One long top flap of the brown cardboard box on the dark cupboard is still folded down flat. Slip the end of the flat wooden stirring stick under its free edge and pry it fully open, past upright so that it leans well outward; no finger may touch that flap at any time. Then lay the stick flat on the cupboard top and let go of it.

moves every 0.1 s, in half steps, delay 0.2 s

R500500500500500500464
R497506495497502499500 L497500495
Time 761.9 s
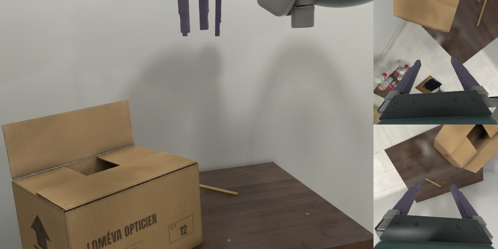C514 R512510558494600496402495520080e547465604 L507504483500600503545498589080e540457438

R492514488490504498500 L490500485
R484528477482508495500 L481500469
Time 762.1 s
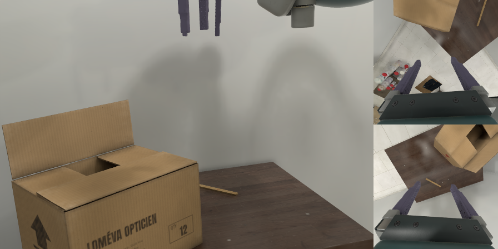C514 R512510558494600496402495520080e547465604 L507504483500600503545498589080e540457438

R477540467472514493500 L473500453
R472552460466518494500 L468500444
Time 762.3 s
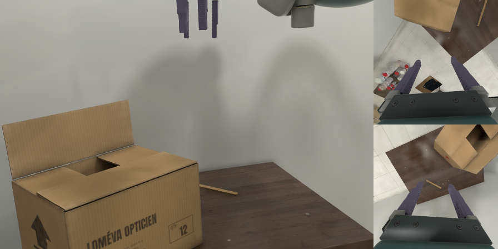C514 R511512557495600492402497522063e547465604 L506504481500600503545498589080e540457438

R469558459462522496500 L466500443
R470560461462522496500 L471500454
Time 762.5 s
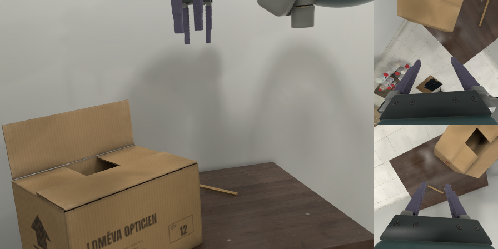C514 R509516553497599483404502527045e547466604 L503504476500600503545498589080e541457436

R473560462463524498500 L480500468
R475564468464526500500 L489500483
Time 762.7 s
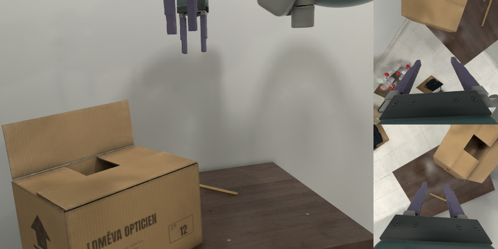C514 R506522549497596471406507533044e548467604 L500504471500600503545498589080e541456435

R476566474468528502500 L496500493
R480568481469530504500
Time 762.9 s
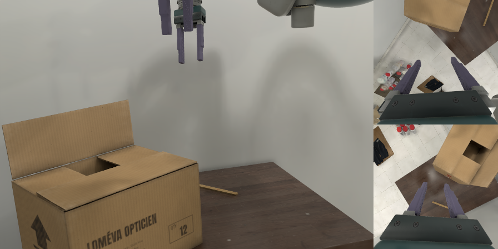C514 R503528546496592460409513539044e549469604 L498504468500600503545498589080e541456434

R482570486471532505500
R487572495474534506500
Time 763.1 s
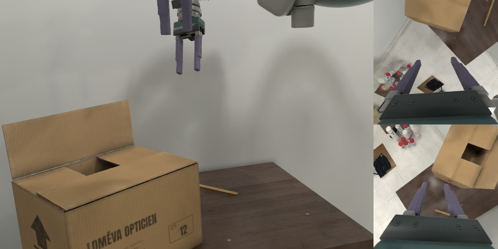C514 R501535543491587451413517546044e550470605 L498504468500600503545498589080e541456434

R490572503477536507500
R496574511481538507500
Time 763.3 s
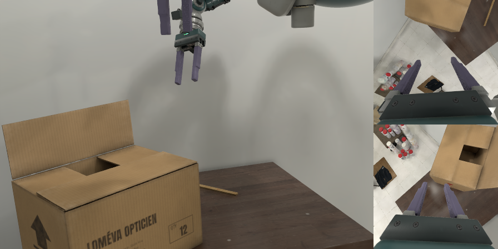C514 R499541542485582444418521553044e551472605 L498504468499600503545498589080e542456434

R500572518484540508500
R502572528488540508500
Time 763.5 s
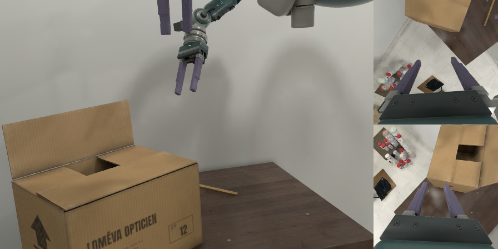C514 R498548543476577441424523561044e552474605 L498504468499600503545498589080e542456434

R506570535491540509500
R509568540495542509500
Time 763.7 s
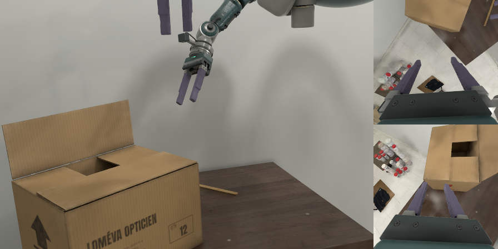C514 R499555544466573441432525569044e554476605 L498504468499600503545498589080e542456434

R514566547497544508500
R516562550499542507500
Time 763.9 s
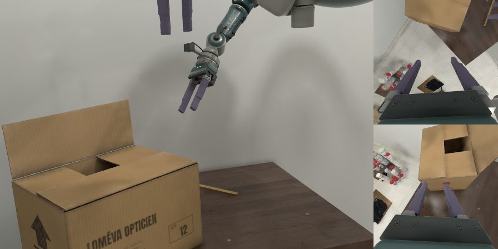C514 R499562548457570444441526577044e557480605 L498504468499600503545498589080e542456434

R520562555501542506500
R522558558504544507500e571554477
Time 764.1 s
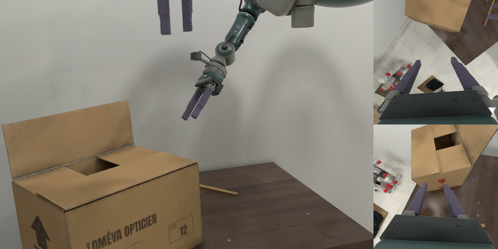C514 R500567551449569448450525583044e561485604 L498504468499600503545498589080e542456434

R525554561505544506500e568548471
R528550562507542505500e562542468
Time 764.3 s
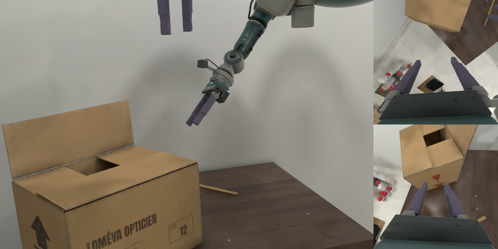C514 R502574557439568458464524590044e568490602 L498504468499600503545498589080e542456434

R528548562507542505500e550536467
R528546562507542505500e541534466
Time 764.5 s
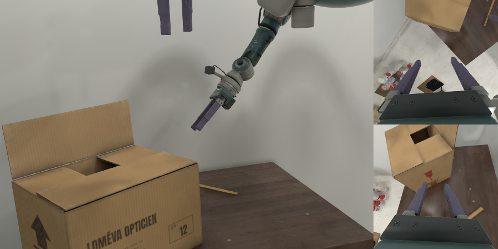C514 R505579563433567469477522595044e575495600 L498504468499600503545498589080e542456434

R529542564509542505500e536532465
R531540563511542504500e531530463
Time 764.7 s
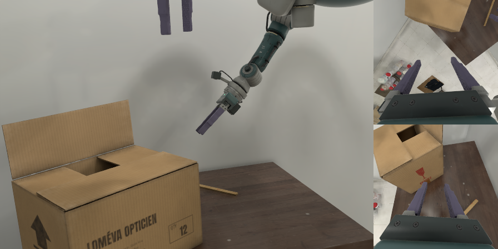C514 R507584569428566480490519598044e580499596 L498504468499600503545498589080e542456434

R532538562512542503500
R532536562512542503500
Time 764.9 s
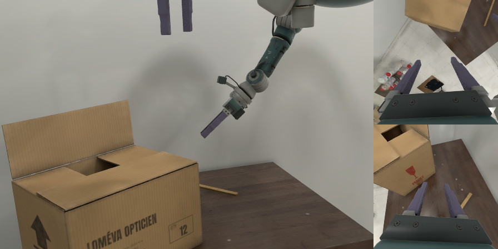C514 R510587575425566492504516599044e584502593 L498504468499600503545498589080e542456434

R532534560512542501500
R533532559512542501500
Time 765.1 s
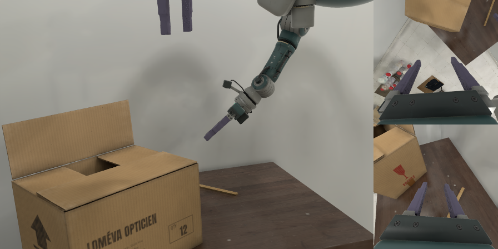C514 R513591581424565505517513598044e586504590 L498504468499600503545498589080e542456434

R533532558513542498500
R532530556513540498500
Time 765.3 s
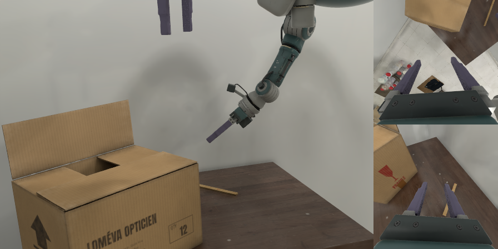C514 R516594587425564518530509595044e588507586 L498504468499600503545498589080e542456434

R529528550510538497500
R524520540508530498500
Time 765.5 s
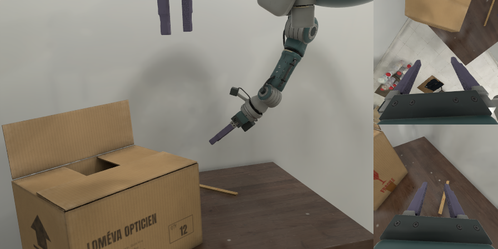C514 R520597592429563531543505590044e588510582 L498504468499600503545498589080e542456434

R518514527505522497500
R511508514504512498500
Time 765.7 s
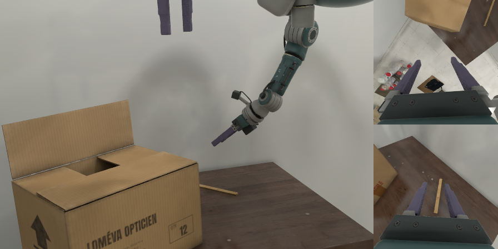C514 R522600597433563541554502584044e587512578 L498504468499600502545498589080e542456434

hold
hold
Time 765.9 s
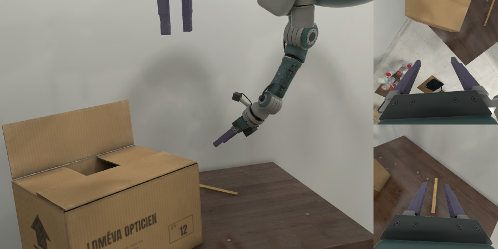C514 R524601599437562546559501581044e586513576 L498504468499600503545498589080e542456434

hold
hold
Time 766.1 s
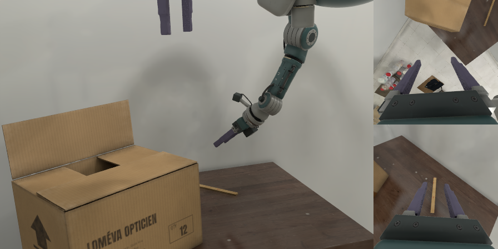C514 R524601600437562547560500580044e586514575 L498504468499600503545498589080e542456434

R500508500e500508500 L500508500e500506500
R500520500e500520500 L500520500e500518500
R500536500e500536500 L500534500e500534500
R500548500e496546497 L500546500e500546500
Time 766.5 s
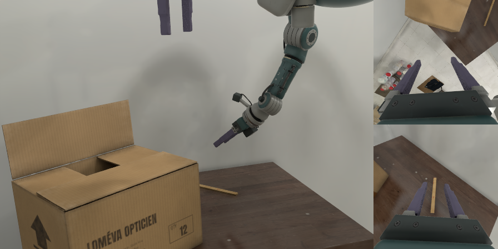C514 R524601600437562547560500580044e586514575 L498504468499600503545498589080e542457434

R500558500e488554493 L500558500e500554500
R500558500e487552491 L500560500e500552500
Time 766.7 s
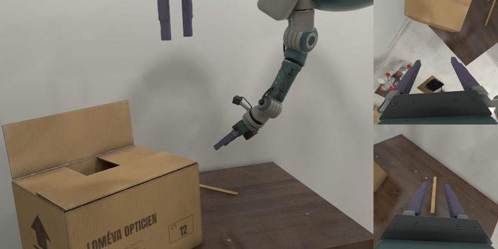C514 R524605600437562547560500580044e586517575 L498508468499600502545498589080e542459434

R499550498e496548495 L500550500e500546500
R500544500e503546501 L500544500e500544500
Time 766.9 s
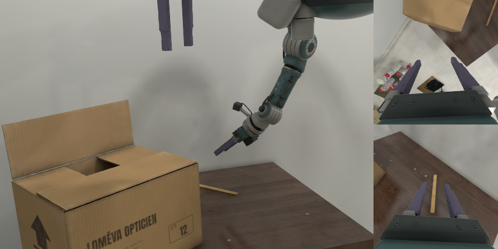C514 R524610600437562547560500580044e585522574 L498513468500600503545498589080e542465434

R500544500e504546503 L500542500e500544500
R501546502e501546502 L500544500e500546500
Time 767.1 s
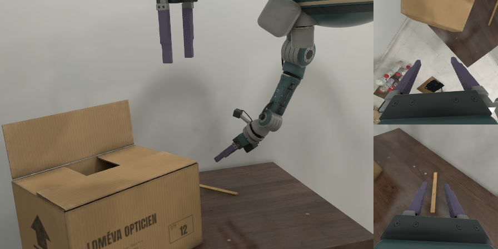C514 R524615600437562547560500580044e584527574 L498519468500600502545498589080e542469434

R500546500e500546500 L500546500e500546500
R500546500e500546500 L500544500e498546501
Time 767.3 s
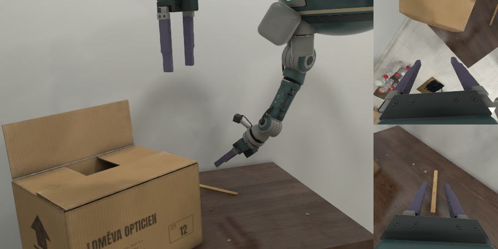C514 R524619600437562547560500580044e584531574 L498523468499600503545498589080e542474433

R500546500e500546500 L500546500e498546501
R500546500e500546500 L500546500e499546503
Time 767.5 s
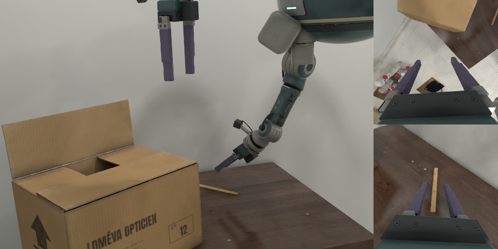C514 R524624600437562547560500580044e584536574 L498527468499600503545498589080e542478433

R500546500e500546500 L500546500e500546500
R500546500e500546500 L500544500e500544500
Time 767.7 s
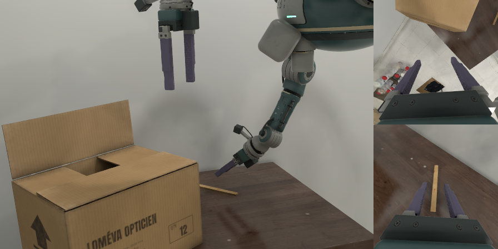C514 R524628600437562547560500580044e584540574 L498532468499600503545498589080e542483434

R502542499e506544504 L500540500e499542503
R500528500e513536509 L500528500e499534503
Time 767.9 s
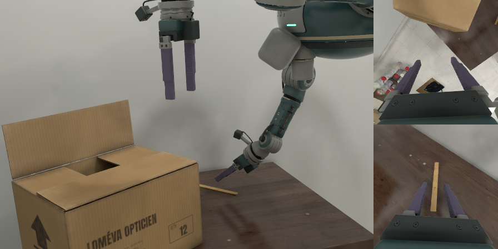C514 R524633600437562547560500580044e584545574 L498536468500600503545498589080e542487434

R500514500e511520508 L500514500
hold
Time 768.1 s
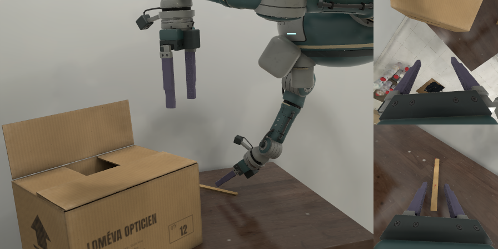C514 R524637600437562547560500580044e584549574 L498540468499600502545498589080e542491434

L500502500
hold
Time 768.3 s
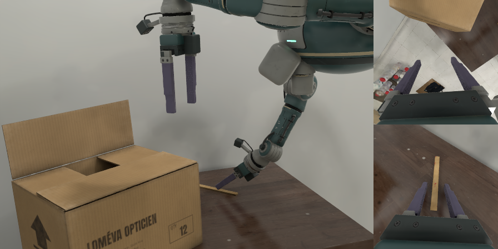C514 R524639600437562547560500580044e586552575 L498542468499600503545498589080e542494434

hold
hold
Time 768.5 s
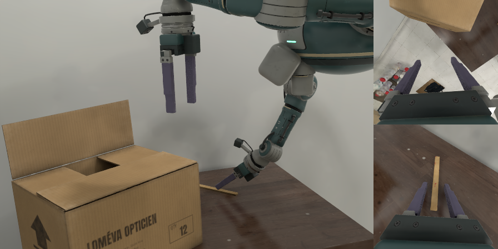C514 R524639600437562547560500580044e586551575 L498542468499600503545498589080e542494434

R500502500500500500488
R502506499
R502508499
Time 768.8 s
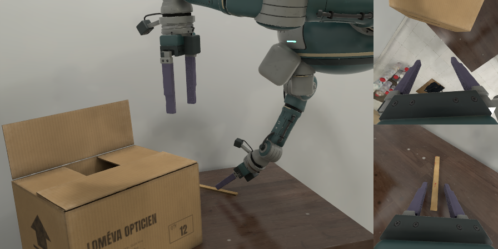C514 R524639600437562547560500580044e586551575 L498542468499600503545498589080e542494434

R503510496500502500500
R503510496
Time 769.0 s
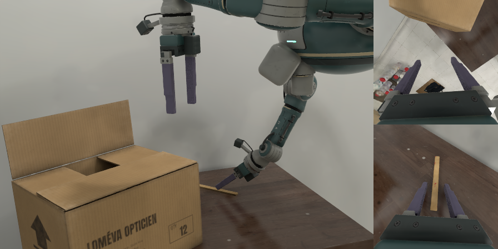C514 R524639600437562547560500580044e585552575 L498542468499600503545498589080e542494434

R504510498
R503510501
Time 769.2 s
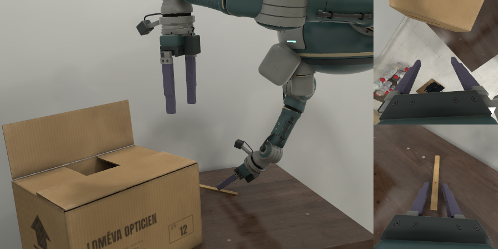C514 R524640599437562547560500580032e585552574 L498542468499600503545498589080e542494434

R500510500
R500512500
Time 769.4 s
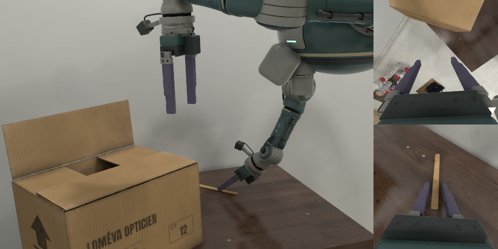C514 R525641599438562547561500580032e584553573 L498542468499600503545498589080e542494434

R500512500
R500514500
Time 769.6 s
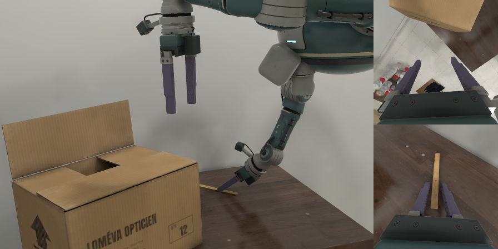C514 R525642599438562547561500580032e583553572 L498542468499600503545498589080e542494434

R502514499
R500500500500500500500
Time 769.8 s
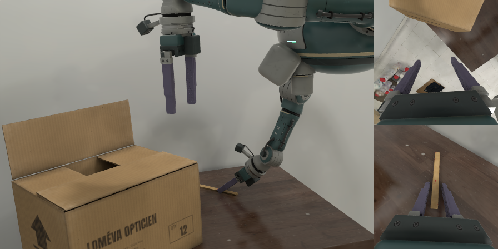C514 R525643599438562547560500580032e581554571 L498542468499600503545498589080e542494434

hold
hold
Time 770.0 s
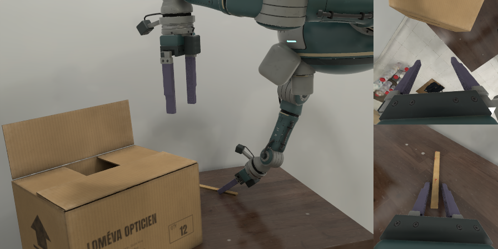C514 R525644599437561548561500580032e580554570 L498542468499600503545498589080e542494434

hold
hold
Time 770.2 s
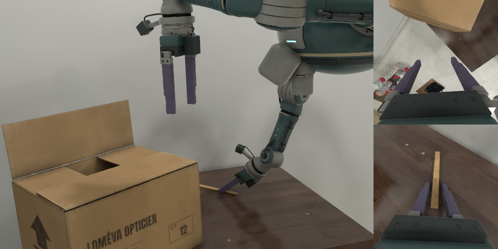C514 R525644599437562548561500580032e580554571 L498542468499600503545498589080e542494434

hold
R500500500500500500468
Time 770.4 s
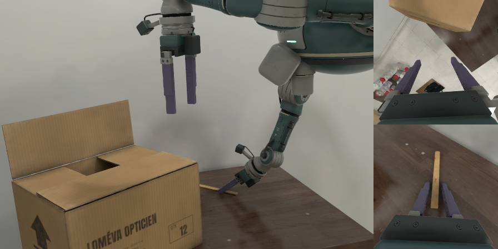C514 R525644599438562548561500580032e580554571 L498542468499600503545498589080e542494434

hold
hold
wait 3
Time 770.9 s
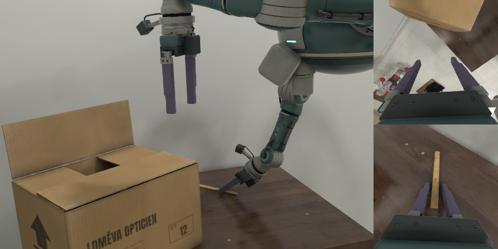C514 R525644599438562548561500580032e580554571 L498542468499600503545498589080e542494434

hold
hold
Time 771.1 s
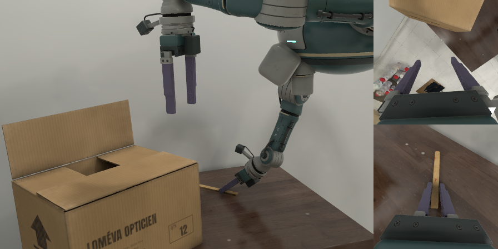C514 R525644599437562548561500580018e580554571 L498542468499600503545498589080e542494434

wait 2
R499490498
R496474495501496502500
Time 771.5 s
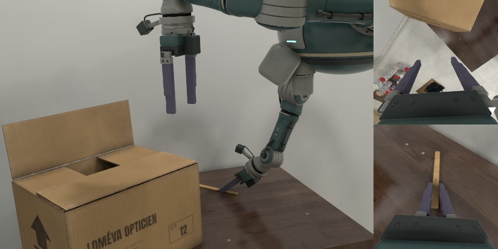C514 R525644599437562548561500580017e580554571 L498542468499600503545498589080e542494434

R487444486504488507500
R479420475508478512500
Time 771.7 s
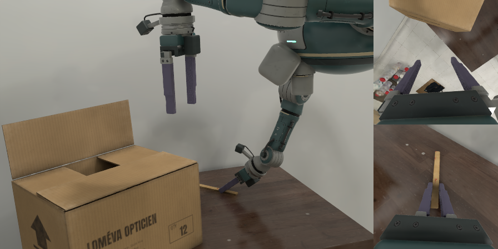C514 R525643599438562547561500580017e581554571 L498542468499600503545498589080e542494434

R471408463510470515500
R465404455511466519500
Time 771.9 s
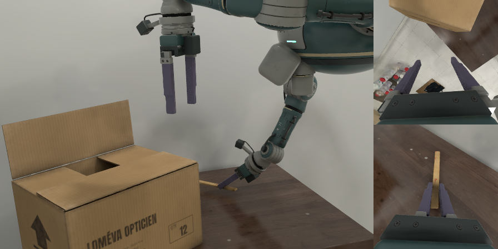C514 R524637597434560545557500582017e585552574 L498542468499600503545498589080e542494434

R460408450510462520500
R459410449510462520500
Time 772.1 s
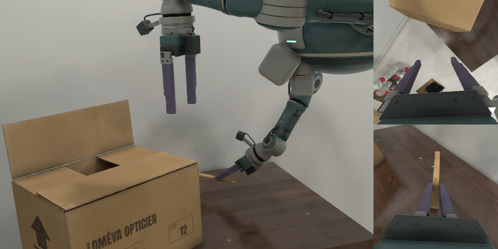C514 R521628594427555540548500588017e591548579 L498542468499600503545498589080e542494434

R458412447510460520500
R457414443510460520500
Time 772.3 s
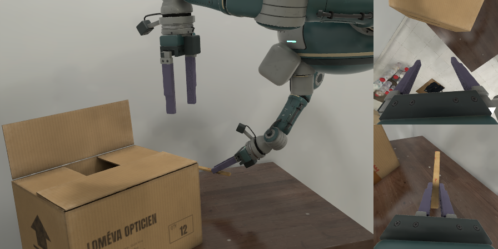C514 R517619589420550533537500593017e594545583 L498542468499600503545498589080e542494434

R456416441511460519500
R456420441511460517500
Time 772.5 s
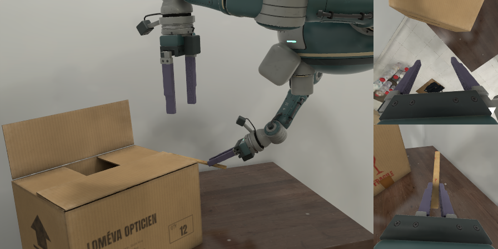C514 R513611584413544523525499597017e595542587 L498542468499600503545498589080e542494434

R456422441512460516500
R456426441512460516500
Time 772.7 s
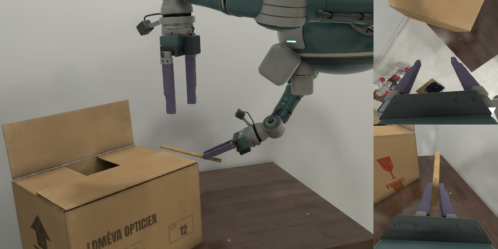C514 R509603578408538514513496599017e594539590 L498542468499600503545498589080e542494434

R455430440512460516500
R457434439511462514500
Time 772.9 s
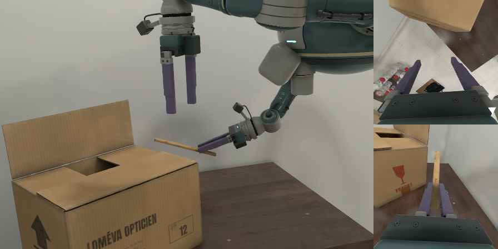C514 R505596573406533503500492600017e592536594 L498542468499600503545498589080e542494434

R456436437513462514500
R456440437515462513500
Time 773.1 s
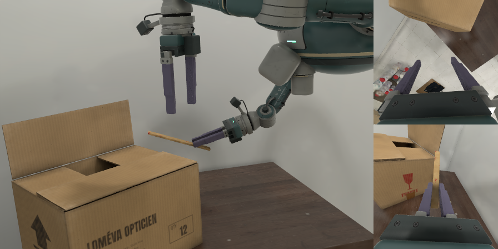C514 R501589567404528491488488599017e590534597 L498542468499600503545498589080e542494434

R455446440518462514500
R455448440518462514500
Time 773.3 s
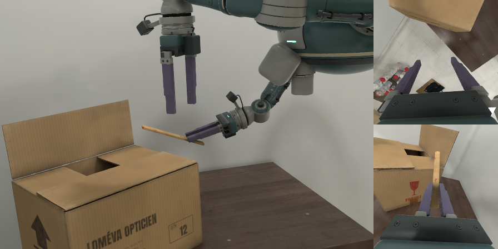C514 R497583561405525481476483596017e586532599 L498542468499600503545498589080e542494434

R458454441520464513500
R458458441521464512500
